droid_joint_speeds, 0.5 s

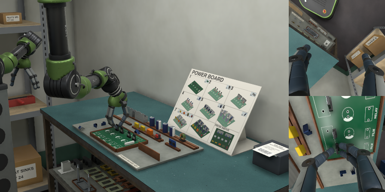R joints -23 -4 92 -28 -61 -131, 459 -106 51, -5 0 -100, -95 31 5, 12, tips 0 -15 145, 12 14 147, -12 14 147. L joints 25 -13 120 -41 -100 -105, 324 412 175, 0 0 -100, -35 94 0, 126, tips 0 75 145, 12 -74 147, -12 -74 147. Torso joints 786. Base. Camera -685 -1256 654, 73 63 -28, 65 -76 0

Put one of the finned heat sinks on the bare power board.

[0.04, 0.09, 0.13, 0.07, -0.15, -0.17, 0.90, 0.000, 0.000, 0.000, 0.000, 0.001, -0.002, 0.000, 0.002, 0.000, 0.00, 0.00, 0.00, 0.00, 0.00, 0.00, 0.00, 0.000, 0.000, 0.000, 0.000, 0.000, 0.000, 0.000, 0.000, 0.000, 0.000, 0.000, 0.000, 0.000]
